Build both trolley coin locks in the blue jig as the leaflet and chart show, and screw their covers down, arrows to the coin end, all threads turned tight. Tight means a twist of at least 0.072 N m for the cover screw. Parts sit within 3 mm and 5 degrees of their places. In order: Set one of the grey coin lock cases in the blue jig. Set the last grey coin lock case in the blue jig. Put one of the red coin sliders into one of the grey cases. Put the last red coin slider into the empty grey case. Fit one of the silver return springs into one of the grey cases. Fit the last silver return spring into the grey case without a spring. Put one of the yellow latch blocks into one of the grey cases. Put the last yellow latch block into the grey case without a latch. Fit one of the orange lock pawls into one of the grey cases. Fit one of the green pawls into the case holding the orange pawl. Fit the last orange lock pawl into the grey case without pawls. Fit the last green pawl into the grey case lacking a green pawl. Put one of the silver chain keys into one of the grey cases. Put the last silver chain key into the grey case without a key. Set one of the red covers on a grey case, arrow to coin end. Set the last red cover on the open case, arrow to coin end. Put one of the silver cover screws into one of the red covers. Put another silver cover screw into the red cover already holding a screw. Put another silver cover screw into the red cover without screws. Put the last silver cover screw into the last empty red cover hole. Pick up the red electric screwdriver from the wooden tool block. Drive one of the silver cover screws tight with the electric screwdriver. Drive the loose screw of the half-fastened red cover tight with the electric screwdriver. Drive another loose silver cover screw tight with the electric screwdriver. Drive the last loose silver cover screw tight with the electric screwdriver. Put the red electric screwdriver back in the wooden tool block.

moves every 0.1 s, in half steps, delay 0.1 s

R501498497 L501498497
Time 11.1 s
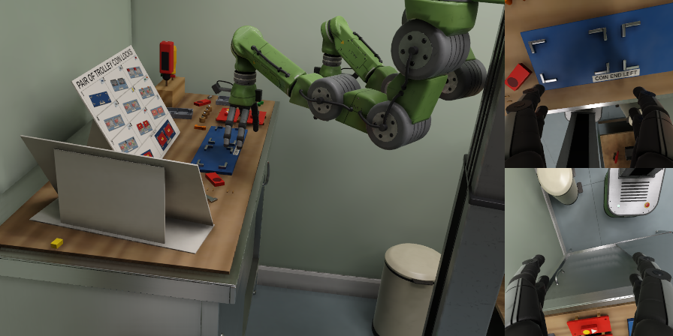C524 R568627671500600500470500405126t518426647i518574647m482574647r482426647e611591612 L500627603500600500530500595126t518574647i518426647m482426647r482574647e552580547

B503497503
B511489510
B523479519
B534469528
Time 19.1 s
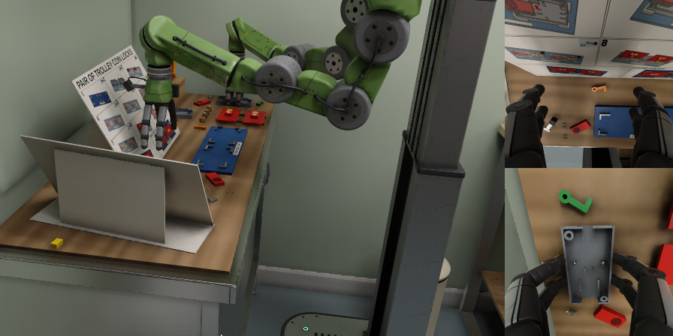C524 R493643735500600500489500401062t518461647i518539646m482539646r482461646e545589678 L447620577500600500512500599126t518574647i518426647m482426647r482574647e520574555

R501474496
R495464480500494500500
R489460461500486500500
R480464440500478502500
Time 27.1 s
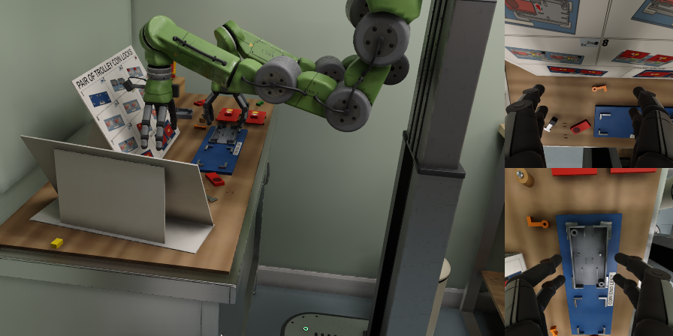C524 R487631641499600500599501488077t518453647i518546646m482546646r482454647e562590638 L447620577500600500512500599126t518574647i518426647m482426647r482574647e520574555

hold
R494500515500508500500t500499500i500502500m500502500r500498500
R480498533500518500500
R463498553500534500500
R450498569500548500500
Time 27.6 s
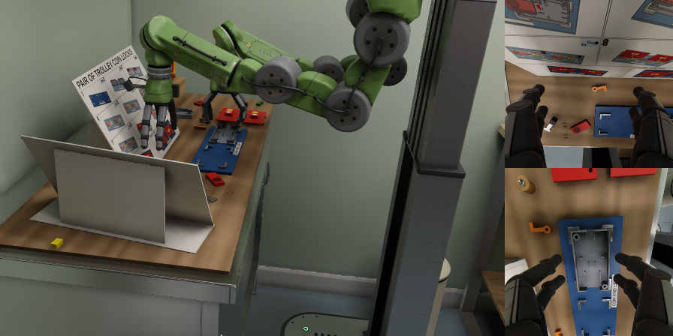C524 R485631646500600500598500480079t518453647i518548646m482548646r482452647e557590640 L448620577500600500512500599126t518574647i518426647m482426647r482574647e520574555

R442498582500564500500
R437496589500576502500
R437496591500582502500
R439498589500584502500
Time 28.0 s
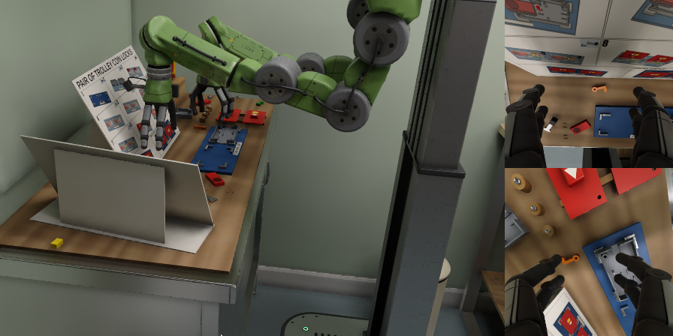C524 R474631660501600500583499444079t518452647i518548646m482548646r482452647e546589645 L447620577500600500512500599126t518574647i518426647m482426647r482574647e520574555

R439500589502584502500
R437500591502584502500
R439504587502574502500
R446506578502562502500
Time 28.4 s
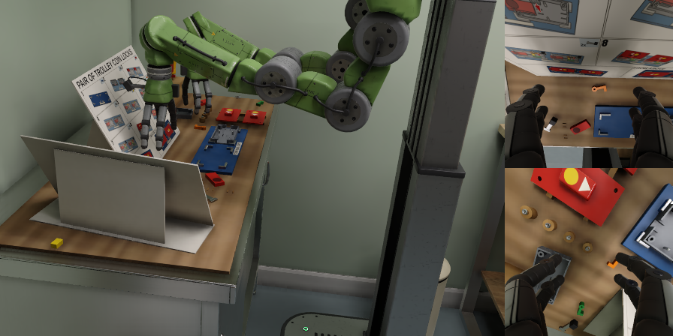C524 R459631681501600499531499405080t518452647i518548646m482548646r482452647e528587658 L447620577500600500512500599126t518574647i518426647m482426647r482574647e520574555

R457508560502544502500
R471506542502528504500
R486504520501514504500
hold
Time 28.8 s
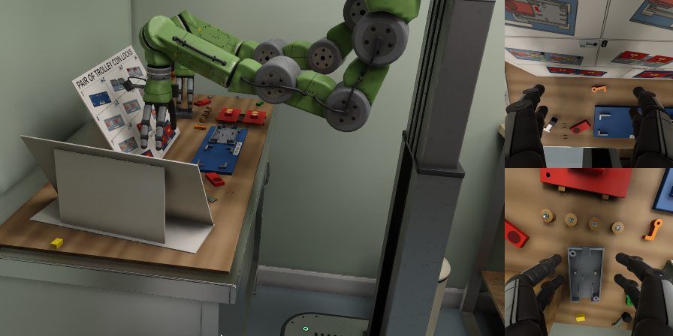C524 R450633692501600500503500400080t518452647i518548646m482548646r482452647e521583663 L447620577500600500512500599126t518574647i518426647m482426647r482574647e520574555

hold
hold
hold
hold
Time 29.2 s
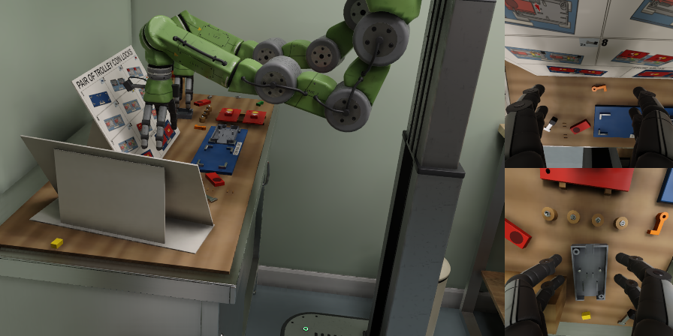C524 R450633693500600499502499400080t518452647i518548646m482548646r482452647e521583663 L447620577500600500512500599126t518574647i518426647m482426647r482574647e520574555

R503510496502500500500
R503524496
R505532495
R503532496
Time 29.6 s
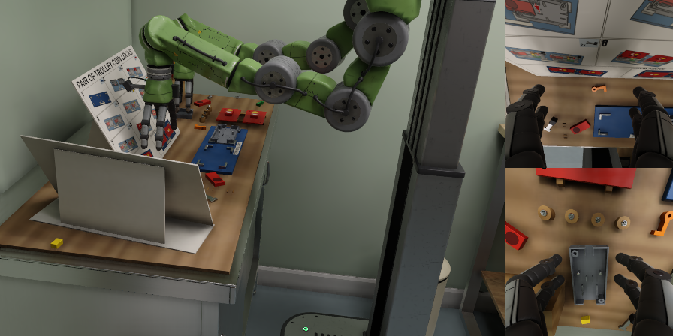C524 R450638692500600500502500400080t518452647i518548646m482548646r482452647e521586663 L447620577500600500512500599126t518574647i518426647m482426647r482574647e520574555

R504526498
R502518498
R502508500
hold
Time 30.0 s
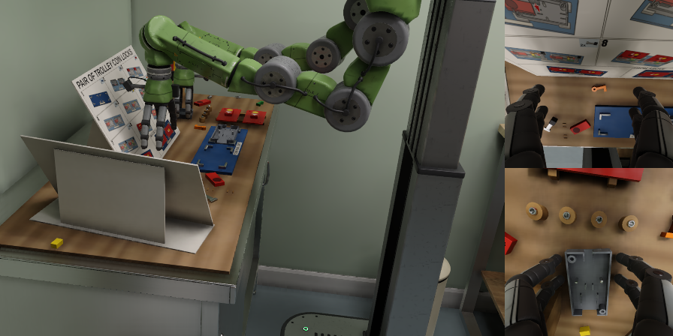C524 R450642692500600500502500400080t518452647i518548646m482548646r482452647e522587663 L447620577500600500512500599126t518574647i518426647m482426647r482574647e520574555

hold
R504496498
Rt500503500i500497500m500497500r500503500
R504496498500502500500t500509500i500491500m500491500r500508500
Rt500512500i500488500m500488500r500512500
Rt500501500i500498500m500498500r500502500
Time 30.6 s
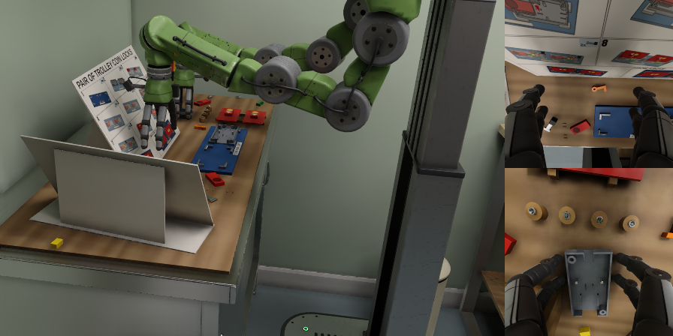C524 R450642692500600500501500400070t518458647i518543646m482544646r482456647e522588663 L447620577500600500512500599126t518574647i518426647m482426647r482574647e520574555

Rt500504499i500491499m500491499r500508499
Rt500512498i500481497m500481497r500518497
Rt500520496i500471494m500471494r500529494
hold
R504496498
R504486498
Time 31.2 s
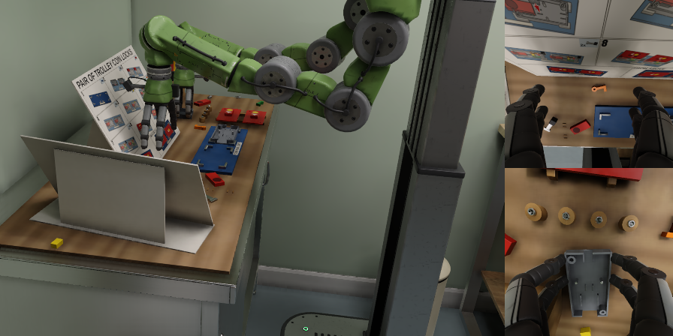C524 R450642692500600500501500400062t518461646i518539646m482539646r482461646e522588663 L447620577500600500512500599126t518574647i518426647m482426647r482574647e520574555

R505476495
R513464490500496502500t500518497
R528458480500488502500
R551460461502478502500
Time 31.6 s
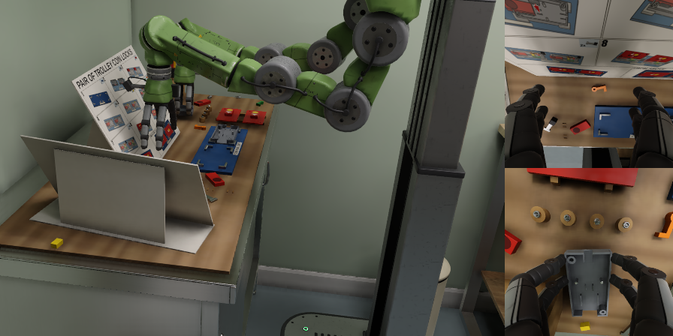C524 R452637691499600500503500400062t518461646i518539646m482539646r482461646e524588661 L447620577500600500512500599126t518574647i518426647m482426647r482574647e520574555

R571468440502470500500
R580478419502458500500
R576484403502450502500
R566492391502444502500
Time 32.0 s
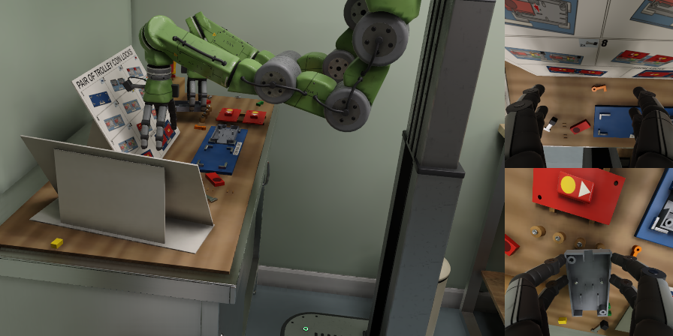C524 R465631679497600502527502404062t518461646i518539646m482539646r482461646e539593652 L447620577500600500512500599126t518574647i518426647m482426647r482574647e520574555

R556496384502442500500
R549500381502440500500
R549502379504438501500
R549500381504438501500
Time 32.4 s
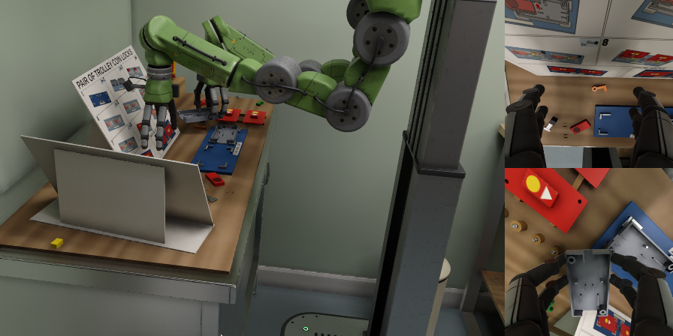C524 R477631656495600503563505422062t518461646i518539646m482539646r482461646e553596641 L447620577500600500512500599126t518574647i518426647m482426647r482574647e520574555

R549500379504438501500
R547500379504440499500
R543500379504442499500e545482474 Le498502500
R529500381504448499500
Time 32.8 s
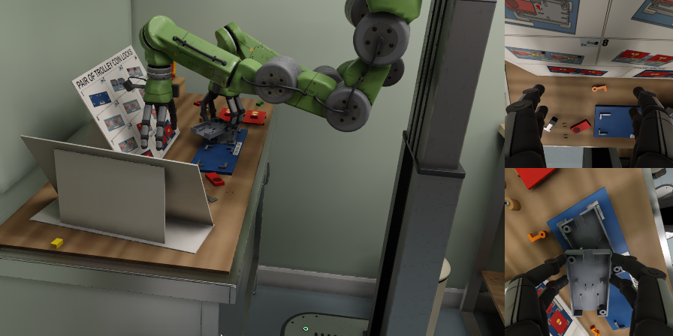C524 R486631632492600504589509456062t518461646i518539646m482539646r482461646e564596635 L447620577500600500512500599126t518574647i518426647m482426647r482574647e519574555

R512502388504456501500
R488508411502466502500
R471506435500474500500
R473512463500486500500
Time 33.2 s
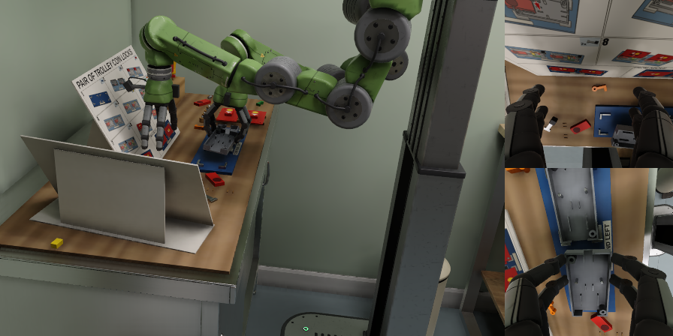C524 R488631613490599505598511481062t518461646i518539646m482539646r482461646e563595631 L448620577500600500512500599126t518574647i518426647m482426647r482574647e519574555

R486518482500492500500
R498514496
hold
R504498501498500502500
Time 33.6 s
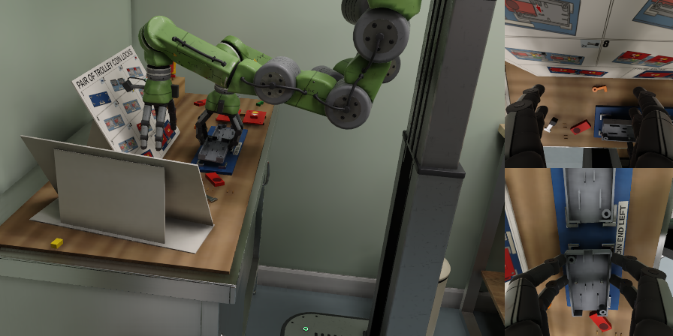C524 R484635608490599505599510489062t518461646i518539646m482539646r482461646e559596629 L447620577500600500512500599126t518574647i518426647m482426647r482574647e520574555

R502498500
hold
hold
R502498502
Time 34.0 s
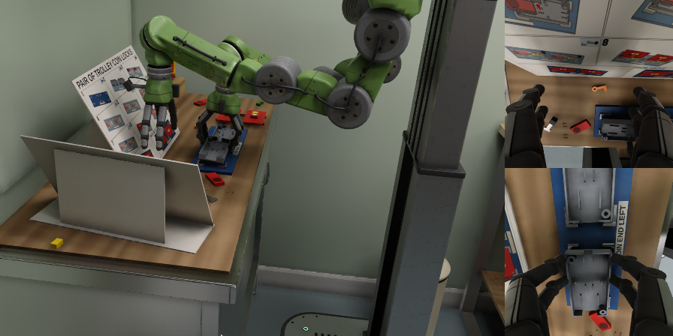C524 R484634608490599504599511489062t518461646i518539646m482539646r482461646e560596629 L447620577500600500512500599126t518574647i518426647m482426647r482574647e520574555

R502498504498500500500
R502504504
R504512501
R504512499
